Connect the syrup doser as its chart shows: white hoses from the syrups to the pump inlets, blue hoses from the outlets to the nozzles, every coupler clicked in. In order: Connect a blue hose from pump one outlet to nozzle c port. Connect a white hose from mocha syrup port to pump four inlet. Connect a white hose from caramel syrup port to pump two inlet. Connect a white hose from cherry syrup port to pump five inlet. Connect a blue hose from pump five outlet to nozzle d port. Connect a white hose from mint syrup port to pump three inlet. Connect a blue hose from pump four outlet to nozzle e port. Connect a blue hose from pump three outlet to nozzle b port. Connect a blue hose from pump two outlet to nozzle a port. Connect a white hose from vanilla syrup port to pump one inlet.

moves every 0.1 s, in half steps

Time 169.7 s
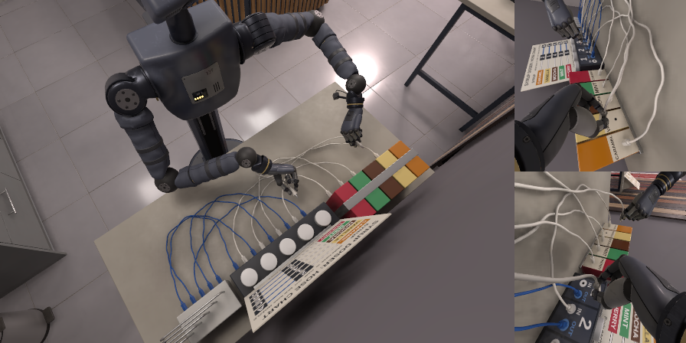C568 R535745324543557430585501553004t516534624i516559626m507545563r490543556l478542551e419734332 L601744372553567447571500570003t516466624i516440625m507455562r490457555l478458550e558699481

R559536477507486503500t501516495i503485495 L527540460486522488500t500490497i502510497
R545538477504490501500 L522540467491514494500t500488496i502512496
R529536482t501515495 L516536475t500490497i502510497
R514526489t501513496i501486495 L508524486500502498500t500493498i501507498
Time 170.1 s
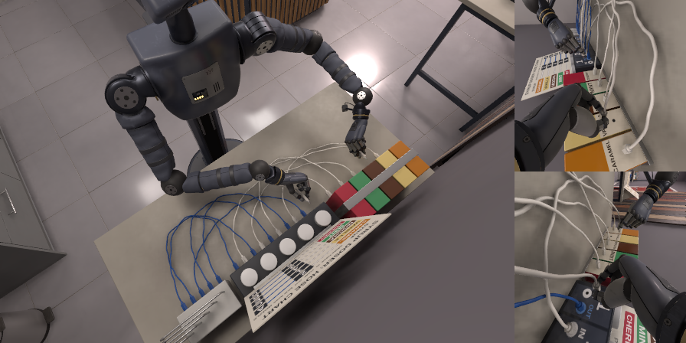C568 R545753320547560435581501559003t516534624i517559626m507545563r490543556l478542551e426730329 L606753364549560437579501562003t516465624i516440625m507455562r490457555l478458550e557711471

Rt500510497i500489496 L501510496t499493498
Rt500505499i500493498
R498500498t500504499i500495499m500500501r500500501l501500501
Rt500505498i500496499m500499502r500499501l501499502
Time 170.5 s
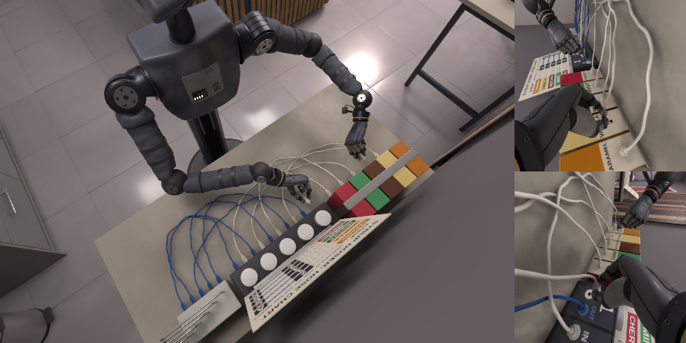C568 R546754320547560435581500559005t515533624i516560626m507545563r490543556l478542551e426730329 L606754363549559436579500562003t516466624i516439625m507455562r490457555l478458550e557712470

Rm500499503r500499502 Lm500500501l501500501
hold
Ri501495498r500499501l500499501
Rt501507498i501494498l500500501
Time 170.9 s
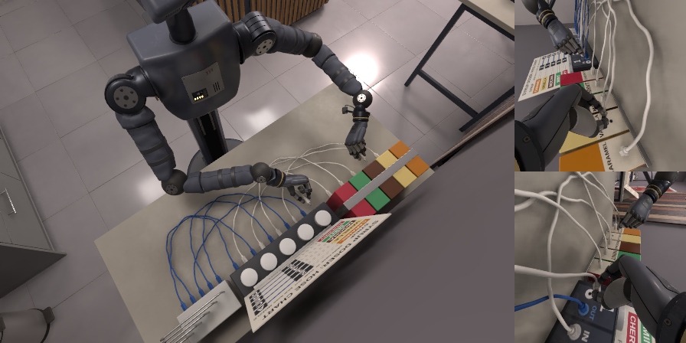C568 R546754319547560435581500559004t515533624i516560626m507544566r490542559l478541553e426730329 L606754363549559437579500562003t516466624i516439625m507455563r490457556l478458551e557712470

Rt501508498i501493498
Rm500500499r500501499l500501499
Ri501492498m500501498r500501498l500501498
hold
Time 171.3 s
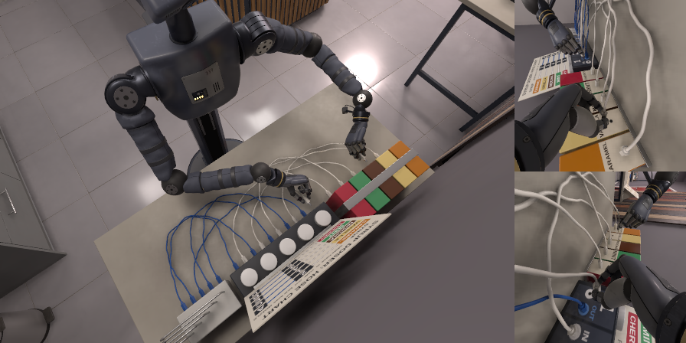C568 R546754319547560435581500559004t516533624i516559626m507545564r490542557l478542552e426730329 L606754363549559437579500562003t516466624i516439625m507455563r490457556l478458551e557712470

Rt500508498m500500498r500501498
hold
R502504500 L502504498502502502500
R505516495500502500500t501507498i501494498 L505518495505504503500
R508528490m500500501r500500501 L511528492507506505500
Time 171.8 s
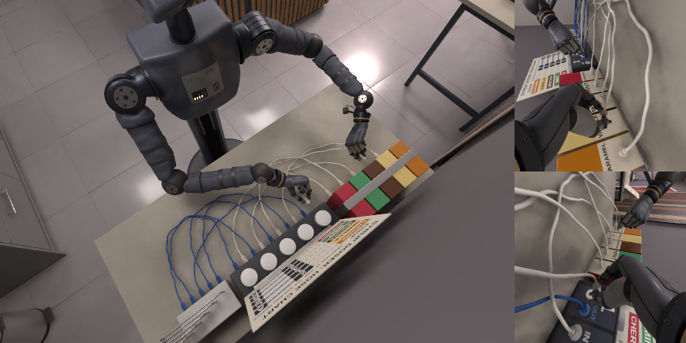C568 R546756319547560435581500559004t516533624i516559626m507545563r490543556l478542551e426730330 L606756363548561437580500561003t516466624i516439625m507455563r490457556l478458551e558712468

R510526486i501495498 L512528488507506505500
R512518486t500507498i501494498l501500501 L511518484505504503500
R510506488500500498500t500508498i501493498 L508508486
R506500491l501500500 L508500490
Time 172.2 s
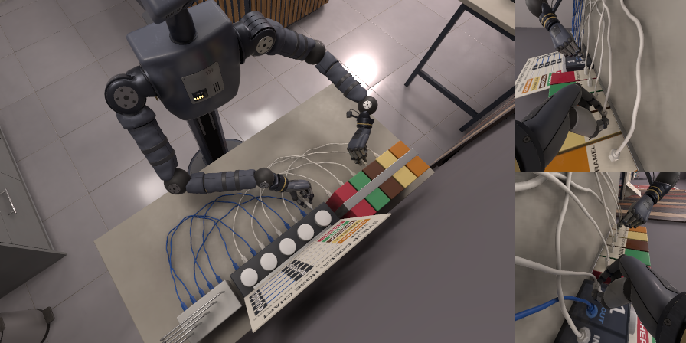C568 R549760316547560435581500558004t516533624i516560625m507545564r490543557l478542552e428730330 L609760360544564438581500558003t516466624i516439625m507455563r490457556l478458551e560714462

R506500489r500500499l500500499 L508498490
R508500488i501492498m500500499 L508500488
hold
Lt500492498
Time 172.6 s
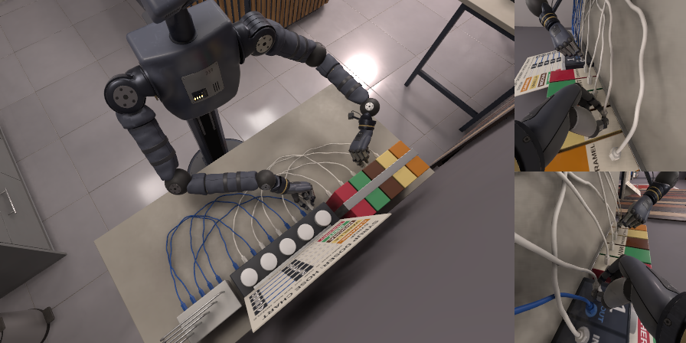C568 R550760314547560435581500558004t516534624i516559626m507545563r490543556l478542551e430728329 L610760358544565438581500558003t516466624i516439625m507455563r490457556l478458551e561714460

Rt499510497i501491497 L502498498t501490497i501510497
Lt500492498i500508498
R503500495 L503500495t500490497i501510497
R506502489t500515495i502486495 L509500492t501483494i503517494r500501501
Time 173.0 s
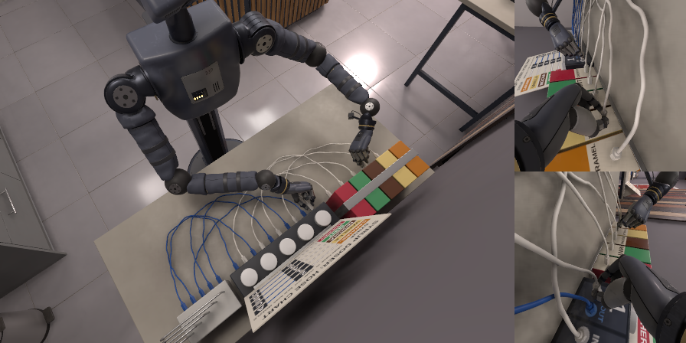C568 R550760314547560435581500558003t516534624i516559625m507545563r490543556l478542551e430728329 L610760358544564438581500558003t517465624i515439625m507455563r490457556l478458551e561714459

R507502482t501521492i504480492 L514502487t501477490i504525490
R508504478t501525490i504476490 L517504485t501473488i505528487
R510504476t502528487i505473487 L517502483t502471486i503532484r500499499
R512502475t502531485i503470484 L517502483t502469484i502535481
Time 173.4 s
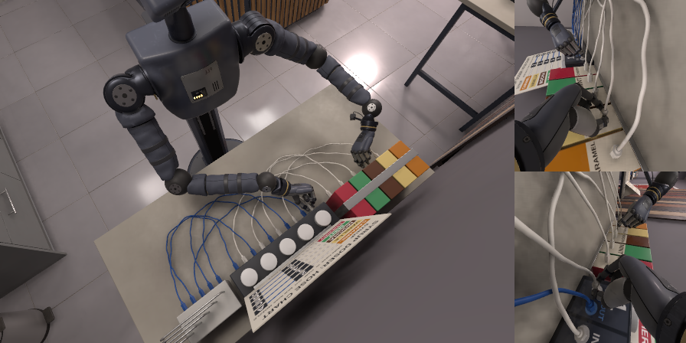C568 R551760312547560435581500558002t517535623i518559626m507545563r490543556l478542551e431727327 L611760356544565438582500558001t517463623i518439626m507455563r490457556l478458551e562715456

R514504475t503533483i505466481 L519502480t503468484
hold
Li507535481
R506504479 L516502487
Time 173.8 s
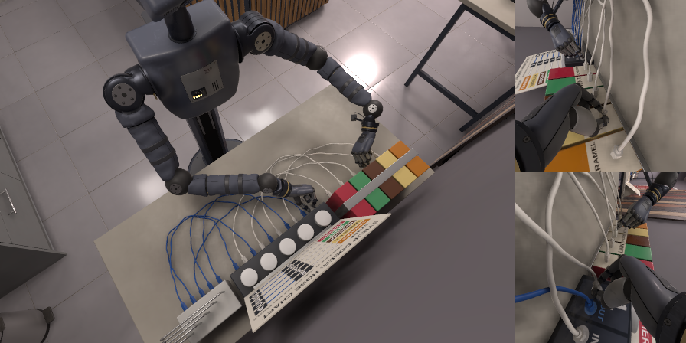C568 R551760311547560435581500559001t518536623i516558625m507545563r490543556l478542551e432726327 L612760355544565438582500557001t518463623i516440625m507455563r490457556l478458551e562715455

hold
R507504482t500523491i504477490 L514502489t501478491i504524490
R504502491t500505498i501494498 L507500497500498500500t500495498i501506498
R502500498t500499500i499501500 L502500500500500500500t500501500i500499500e504490511
R500502498t500498500i499502500 L500500500t500502500i499498500e503492507
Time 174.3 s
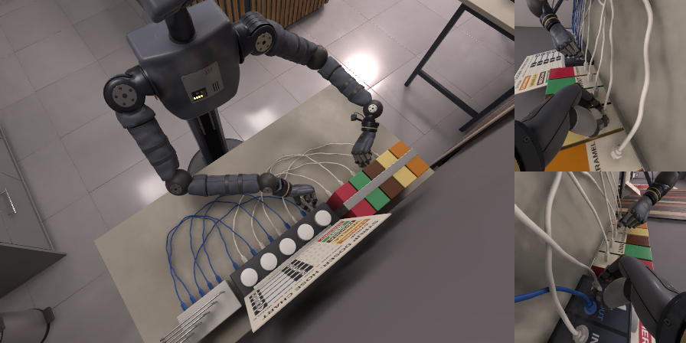C568 R551760311547560435581500558004t518534624i516560625m507545563r490543556l478542551e431727327 L612760355543565438582500557003t518465623i516438625m507455563r490457556l478458551e563714456

R500500498500500500500t499497500i499503500 L500498500500500500500t499503500i499497500
R496496503t499495500i499504500m500500501r500500501l500500501 L496496503t499506500i499496500m500500501r500501501l500500501
R491488508t498495500i499505499m500500502r500499502 L494488509t499506501i500496500m500502504r500502503l501502503
R486472515i500503500m499499507r500498506l501498505 L490470520t499504501i500498500m500503505r500503504l500501503
